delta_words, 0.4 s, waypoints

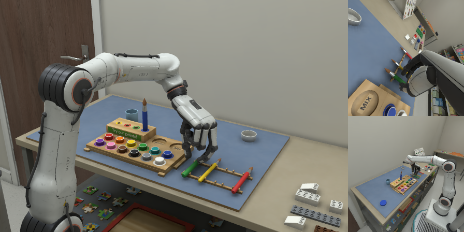R 72 618 1086, -11 98 -18, 86 0 -50, 26, tips 22 43 177, 34 90 178, 9 90 178, -14 57 94, -30 56 85. Base. Camera 677, 0 41 91, 100 -1 0

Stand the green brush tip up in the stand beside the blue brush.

R right 1 down 21 close 1t500501500i500500500m500500500r500500500l501500500 B500500500
